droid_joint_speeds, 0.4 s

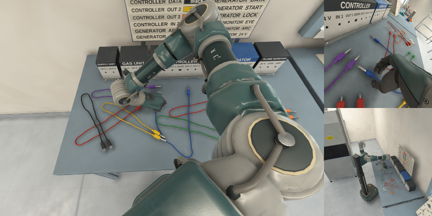R joints 85 37 -125 105 -105 96 13, 417 -238 825, 9 -11 -99, -46 -89 5, 23, tips 15 28 124, 24 66 125, 7 67 125, -10 41 63, -22 40 56. Torso joints 736. Base. Head -37 60. Camera 106 -44 1440, 39 -30 -87, -61 -79 0

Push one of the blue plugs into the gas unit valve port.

[0.09, 0.05, 0.04, 0.17, 0.06, 0.10, 0.06, 0.76, 0.000, 0.000, 0.000, 0.000, 0.000, 0.000, 0.000, 0.000, 0.000, 0.000, 0.000, 0.006, 0.002, 0.000, 0.005, 0.000, 0.000, 0.000, 0.000, 0.00, 0.00]
